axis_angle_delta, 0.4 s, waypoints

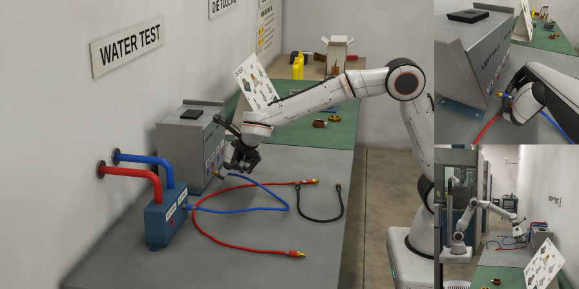R 716 -105 45, 48 2 -88, -11 -99 -8, 2, tips 24 50 154, 26 82 156, 9 64 88, -15 61 79, -32 59 72. Base. Camera 442 1514 777, 16 -92 -35, -99 -17 -2

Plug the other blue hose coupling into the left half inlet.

position: 1.2 -0.2 0.0; rotation: 0.07 0.26 -0.96 3.3; gripper: 0.0; thumb: 0.1 0.8 -0.3; index: 0.1 -0.6 -0.3; middle: 0.0 0.0 0.1; ring: 0.0 0.0 -0.1; little: 0.1 0.0 0.0
base: 0.0 0.0 0.0
